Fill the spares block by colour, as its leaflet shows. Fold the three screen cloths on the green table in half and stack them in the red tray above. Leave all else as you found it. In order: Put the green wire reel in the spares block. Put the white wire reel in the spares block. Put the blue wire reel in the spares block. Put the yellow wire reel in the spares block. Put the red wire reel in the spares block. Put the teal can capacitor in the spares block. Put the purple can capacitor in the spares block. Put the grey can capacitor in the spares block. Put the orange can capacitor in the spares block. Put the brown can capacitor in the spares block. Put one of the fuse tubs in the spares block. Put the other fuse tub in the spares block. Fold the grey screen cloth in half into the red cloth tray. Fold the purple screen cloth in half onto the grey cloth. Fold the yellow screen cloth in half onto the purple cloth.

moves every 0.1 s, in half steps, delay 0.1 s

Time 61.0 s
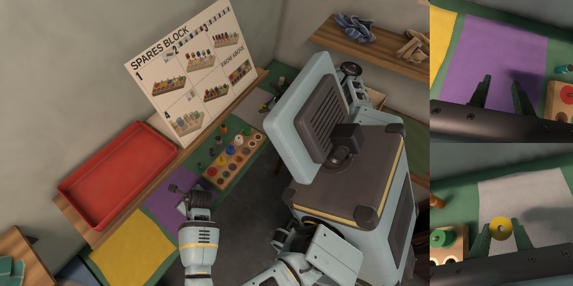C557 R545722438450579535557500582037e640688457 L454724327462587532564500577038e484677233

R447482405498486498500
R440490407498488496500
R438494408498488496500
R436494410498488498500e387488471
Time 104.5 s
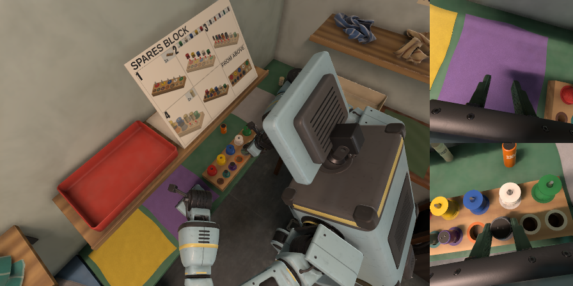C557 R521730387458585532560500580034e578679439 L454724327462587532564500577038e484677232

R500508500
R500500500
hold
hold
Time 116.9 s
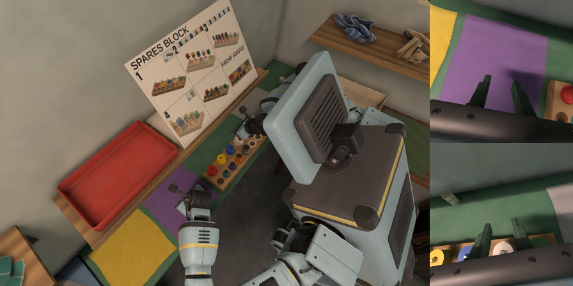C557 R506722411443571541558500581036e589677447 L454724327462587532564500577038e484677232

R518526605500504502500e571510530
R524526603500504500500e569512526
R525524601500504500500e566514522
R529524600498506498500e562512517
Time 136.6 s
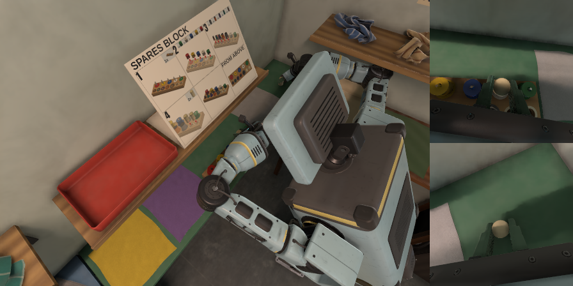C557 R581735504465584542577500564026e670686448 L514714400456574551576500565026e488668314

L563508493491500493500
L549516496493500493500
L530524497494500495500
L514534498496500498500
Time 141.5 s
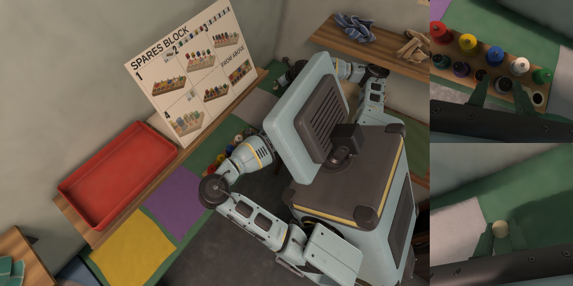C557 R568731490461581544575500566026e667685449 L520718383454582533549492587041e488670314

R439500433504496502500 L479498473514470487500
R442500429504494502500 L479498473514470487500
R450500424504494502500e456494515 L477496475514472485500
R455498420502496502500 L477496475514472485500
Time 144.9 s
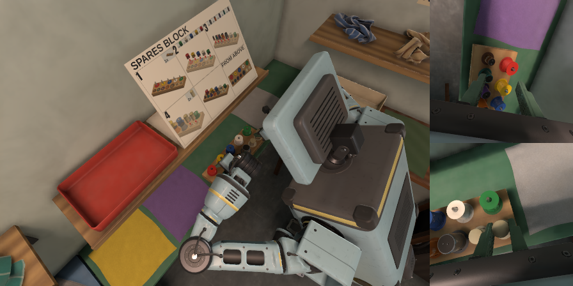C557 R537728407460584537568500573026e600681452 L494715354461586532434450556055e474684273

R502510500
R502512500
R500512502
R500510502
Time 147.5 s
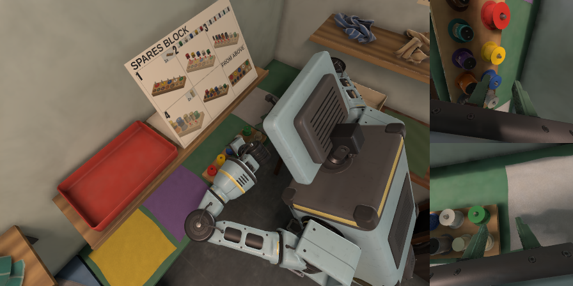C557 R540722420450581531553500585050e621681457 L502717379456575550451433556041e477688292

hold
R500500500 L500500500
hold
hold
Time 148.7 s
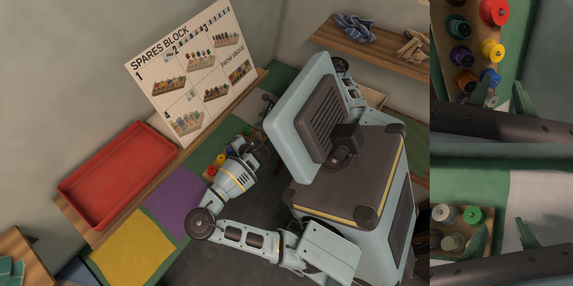C557 R539723423451582529538490592050e624681458 L503717380456574551452433556041e477686294

R488506515516470488500e502512502
R488506517518468488500e500510500
R488506519518464486500e502508500
R488506521518462486500e504510500
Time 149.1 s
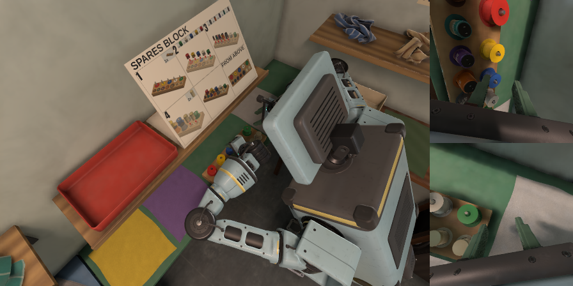C557 R536724426452583528514476596050e624683458 L503717380456574551452433556041e477686294

R486508520518462486500e500506500
R488508521520460486500e502506500
R487508523520458486500e504508500
R489508525520458486500e504512500
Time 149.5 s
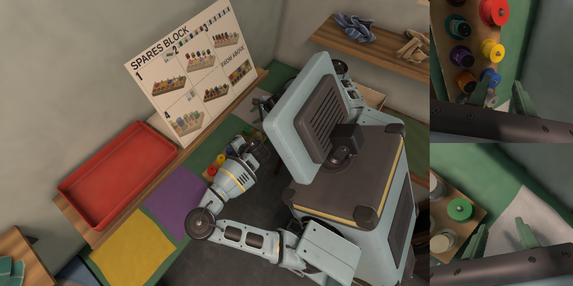C557 R533726431453584526482462591050e625685458 L502717380456574551452433556041e477687294

R489508525520460486500e502508500
R489508523520460486500e500508500
R489506523518460488500e502508500
R492508521517464490500e504508500 L500502500
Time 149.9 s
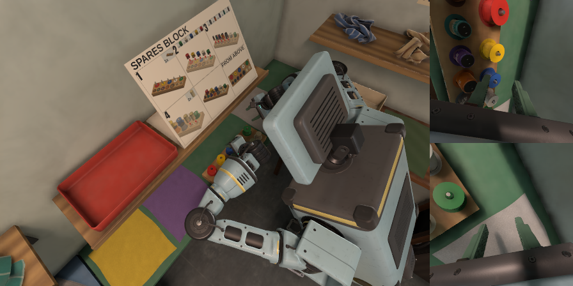C557 R531728436454586524452454575050e625686458 L503717380456574551452433556041e477686294

R492508521517466490500e502506500
R492508519515468490500e500506500
R494508517513472491500e502506500
R494504515511476493500e502504500
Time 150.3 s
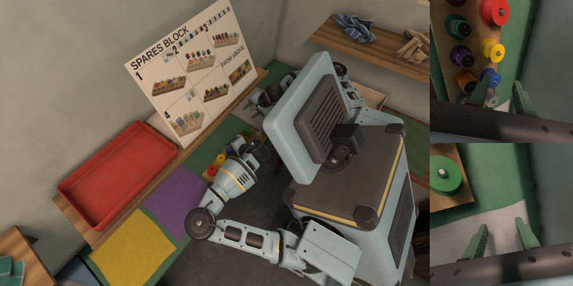C557 R529730440455586523432450554050e625688458 L503717380456574551452433556041e477687294

R496504514509478495500e504504500
R497504512509482495500e502504500
R497504510506488497500
R498502504504492498500
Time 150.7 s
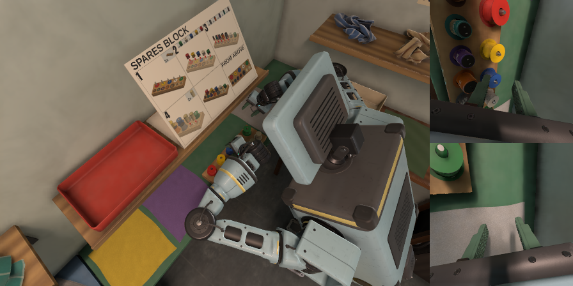C557 R528730443455587522423450540050e626689458 L503717380456574551452433556041e477687294

R500502502
R500500502500498500500
hold
hold
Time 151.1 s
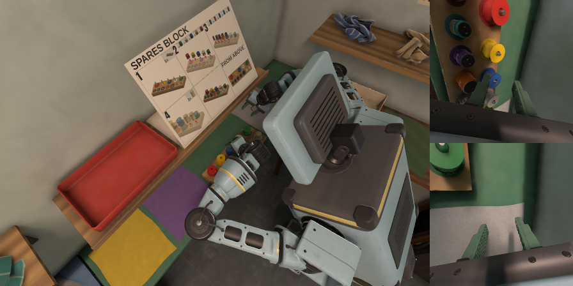C557 R528731444455587521422450537050e626689458 L503717380456574551452433556041e477687294

hold
B501500492
B504500477
B508500460
B511500446
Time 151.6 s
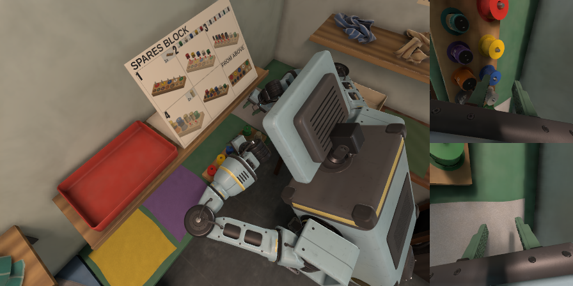C557 R531730446455587523423450539050e630689458 L504717383458574552453433558041e476687298

B512500439
B511500439
B510500446
B507500458
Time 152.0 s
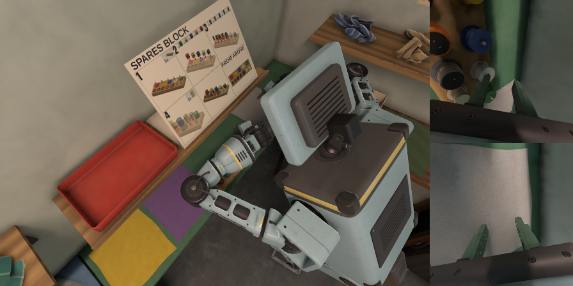C557 R552731461460587530431450552050e651689455 L514718404467574558464433565041e472687324

B504500476
hold
hold
hold
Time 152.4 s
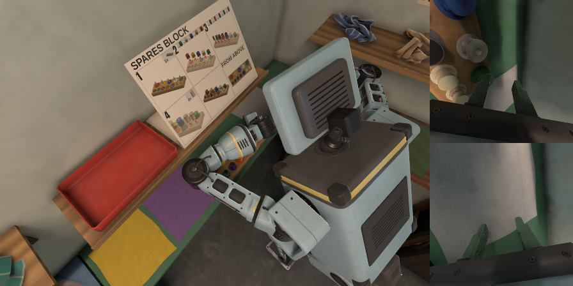C557 R563731467462587533436450558050e661689453 L521717413472574561470433568041e472687337

hold
hold
L509500511500496500500
R502500502498500498500 L517500524498490500500
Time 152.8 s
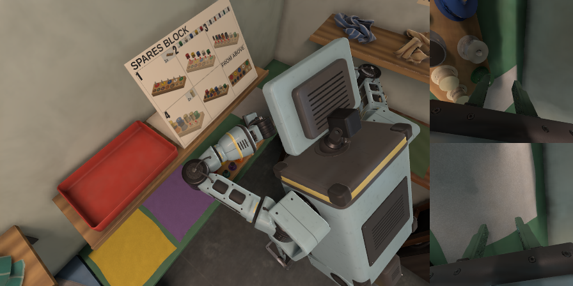C557 R563731467462587533435450558050e661689453 L521717413472574561469433567041e472687337

R505502507496500496500 L528500537496484498500
R505502509496500496503 L535500546496480498500
R505504509494498495500 L538500551496478498500
R507504511493498493500 L538500553494478497506
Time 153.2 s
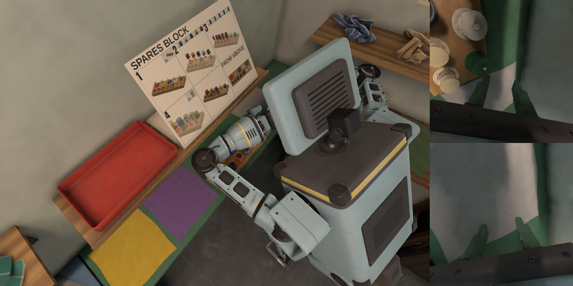C557 R564731468465588531434453559053e660689453 L527717422466576555460435565041e480686348

R511504513493500491500 L536508551493478493500
R510504515493500491500 L533518548489478491514
R509504513493500491500 L525528545485478486500
R509502513493500493503 L521536541482480482500
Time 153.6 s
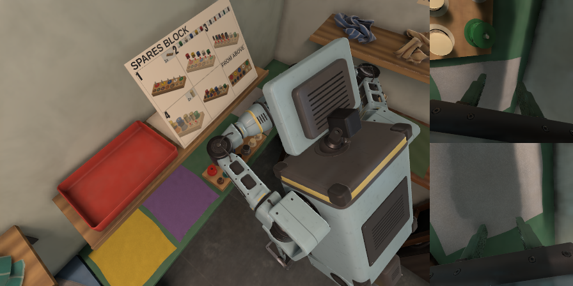C557 R566732471470592526431461561053e659688453 L535720432462582543446442561055e494686360

R507502511493500493500 L511544527480484480500
R505502509 L500548514480488478500
R504502504498500496500 L495542507482492480500
R504502504498500496500 L496530504488496484500e502510500
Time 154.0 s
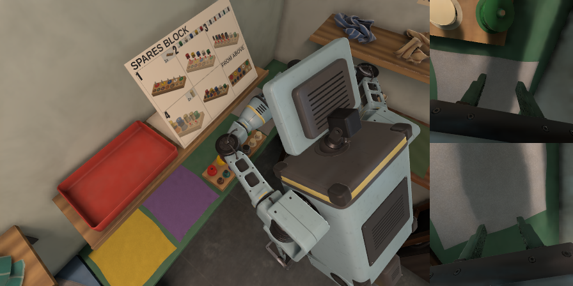C557 R567733473474594522429466562056e658688453 L536730437471592526431461561055e502691366

L498514500
L498504500498500498500
hold
hold
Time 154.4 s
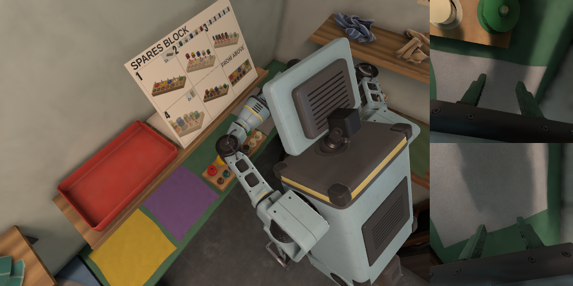C557 R567733474476595522429468562056e658688453 L536733438476595521429468562055e502692366

R498504502494500495500 L498504502496500496500
R496508504489500489500 L496510504489500489500
R493514505482500482500 L493516507482500480500
R491520507478500477500 L491520507479502475500
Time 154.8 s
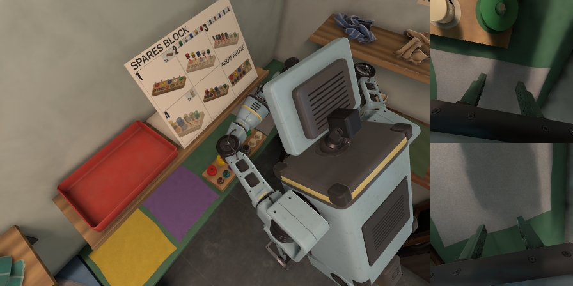C557 R567734474481597516427475564056e655688454 L535734438481597516427476564055e503693366

R491522507479500475500 L491522507479502475500
R493520505480500478500 L493522507482500478500
R496518502488500484500 L495518506487500486500
R498516500495500493500 L498516502495500493500
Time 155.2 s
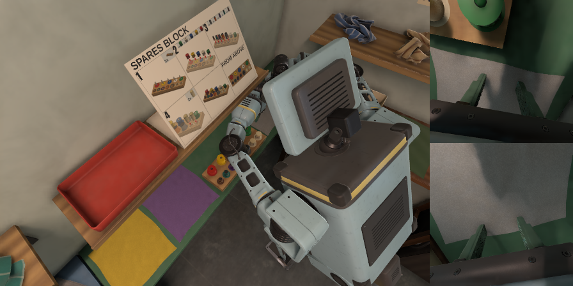C557 R565738476498600501425498566056e642688455 L534739440499600501425498566055e506695367

R500508500498500498500
L498502500500500500500
hold
hold
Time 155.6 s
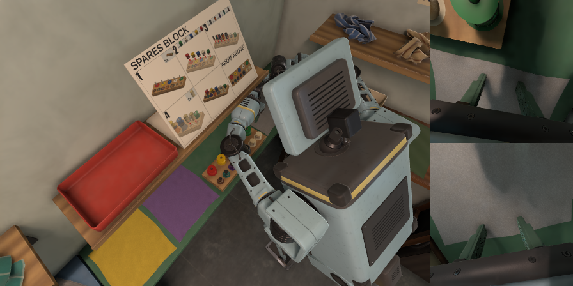C557 R565740475500600500425500566056e640689455 L533740440500600500425500566055e507696368

hold
R500504500 L500502500
R500506500 L500506500
R500508500 L500508500
R500506500 L500508500
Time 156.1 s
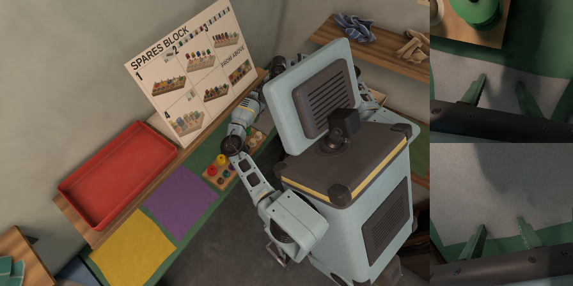C557 R565741476500600500425500566056e640689455 L533741440500600500425500566055e508696368

R500506500 L500508500
R500508500 L500506500
R500508500 L500508500
R500510500
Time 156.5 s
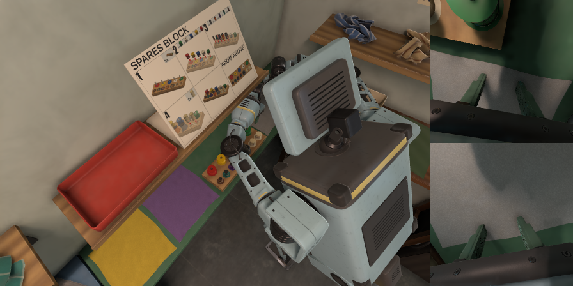C557 R565742476500600500425500566056e640690455 L533742440500600500425500566055e508697368

hold
R500508500500500500495 L500508500500500500497
hold
hold
R500508502 L500508502500500500497
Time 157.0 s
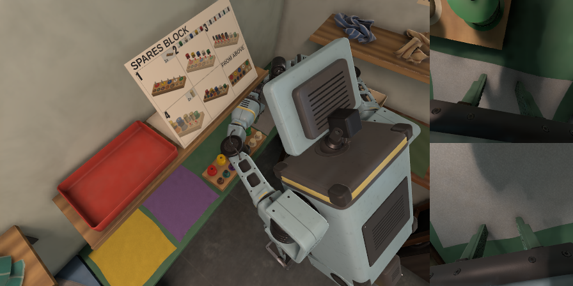C557 R565742475500600500425500566052e640690455 L534742440500600500425500566052e508697368

hold
hold
R500508502500500500495 L498506502500500500497
hold
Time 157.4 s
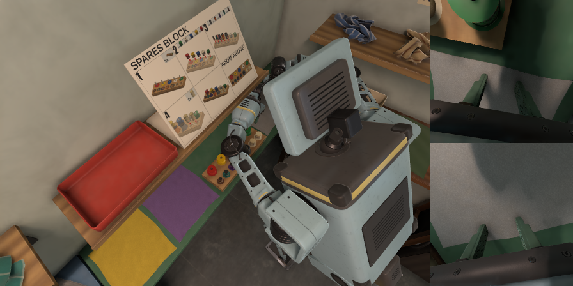C557 R565742475500600500425500566052e640690455 L534742440500600500425500566050e508697368

R500508502500500500494 L498508502500500500494
hold
R500508502500500500495 L500508502500500500495
hold
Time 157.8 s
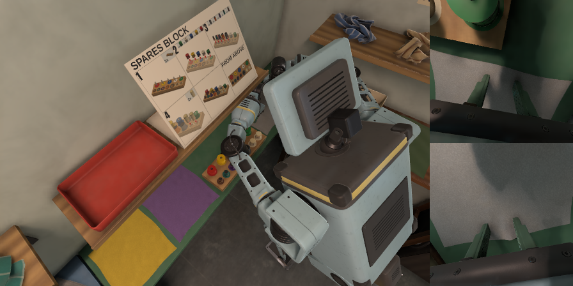C557 R565742475500600500425500566042e640690455 L534742440500600500425500566042e508697368

R500508502498500500495 L500508502500500500495
hold
R500508500500500500495 L500506502500500500494
hold
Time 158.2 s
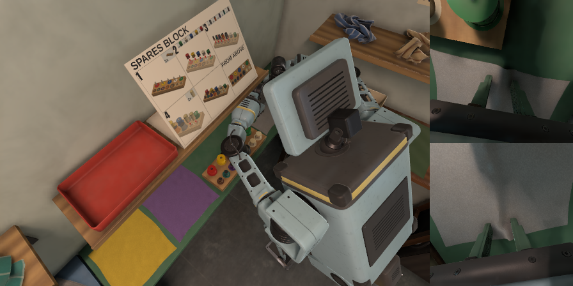C557 R565742476500600500425500566034e640690455 L534742440500600500425500566034e508697368

R500508500500500500494 L500508500500500500495
hold
R500508502500500500495 L498508500500500500495
hold
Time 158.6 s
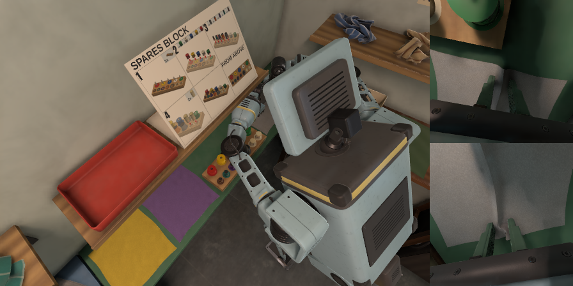C557 R565742475500600500425500566025e640690455 L534742440500600500425500566024e508697368

R500508502498500500495 L498508502500498500495
hold
R500508500500500500492 L498508502500500500492
hold
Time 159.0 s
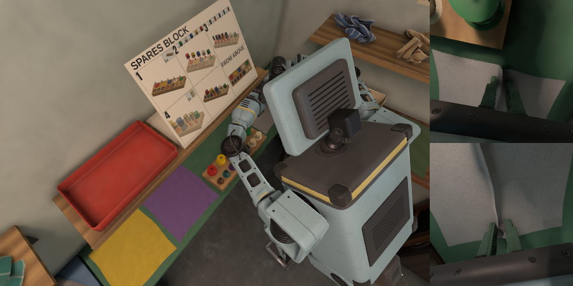C557 R565742476500600500425500566016e640690455 L534742440500600500425500566016e508697368

hold
hold
L498508500500500500495
hold
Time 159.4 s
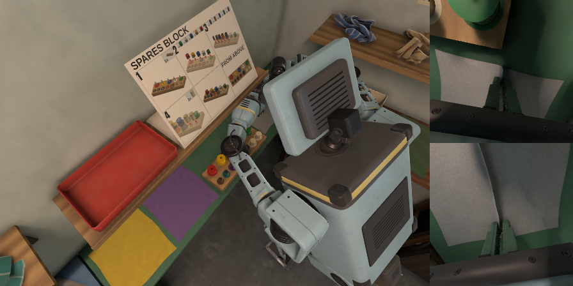C557 R565742475500600501425500566008e640690455 L534742440500600500425500566002e508697368

hold
hold
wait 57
R502510500498502500497
hold
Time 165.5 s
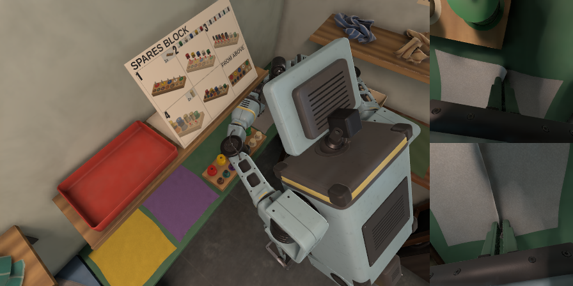C557 R565742475500600500425500566008e640690455 L534742440500600500425500566002e508697368

hold
R500510502500500500497
hold
hold
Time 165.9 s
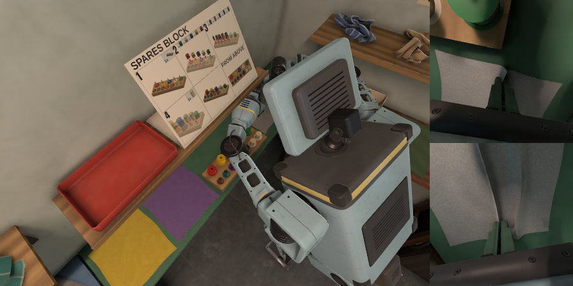C557 R565742475500600500425500566002e640690455 L534742440500600500425500566002e508697368

hold
R502504500504500504500 L500504500504500504500
R500498500509500509500 L500498500507500509500
R500490500514500516500 L500488500512500516500
R500480502518500520500 L500478500518500520500
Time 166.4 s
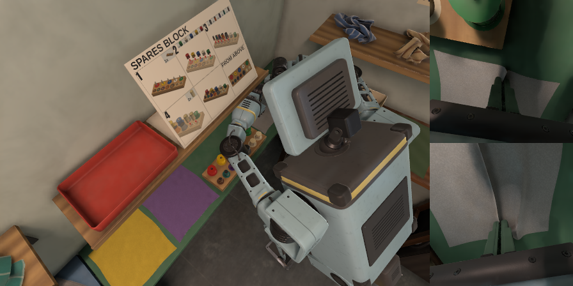C557 R565741475496600503425495566002e642690455 L534742440497600503425496566002e507697367

R500474502520500522500 L498474502522500523500
R498474504520502522500 L494474503520500522500
R493476505520502522500 L491474507520500522500
R491476507522502523500 L489474509520502522500
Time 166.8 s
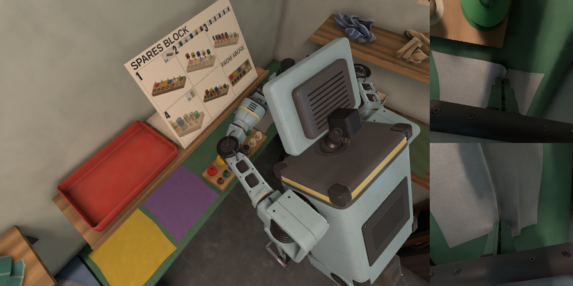C557 R565736476481597517428474564002e652689454 L533737440481597517428474564002e503695366

R489474509522502523500 L487474511520502522500
R489474511522502523500 L487474511520502522500
R489476511522502523500 L489476511520502522500
R491476511522502521500 L487474511522502523500
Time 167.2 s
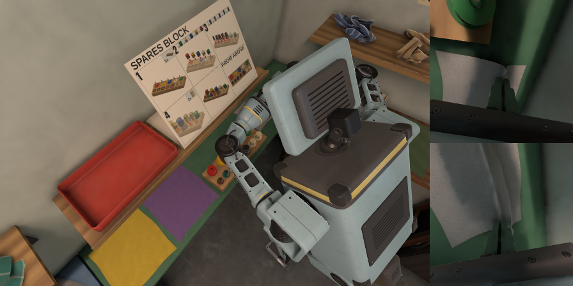C557 R562731477465588532435453559002e659690453 L530731443466588532435453560002e501692365

R491474509520502520500 L486474513522502523500e492476497
R489472511520504522500 L484474512520502522500e494478497
R484468514522504523500 L480468516520502522500
R482466516522504521500 L476466519522504521500
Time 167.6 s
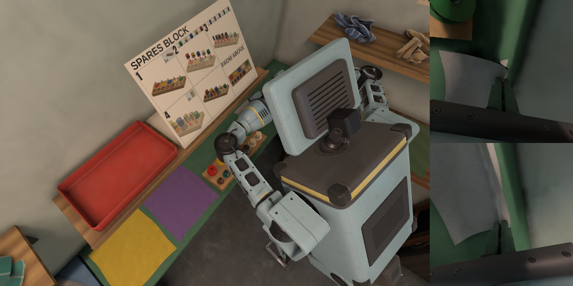C557 R560725479452576545445434552002e663691452 L528725445452575545445434552002e500688365

R480464518522504521500 L471464523522504521500
R478462520522506521500 L471462525522504521500
R478460520524506521500 L471460525522504523500
R478462520522506521500 L471462523520506520500
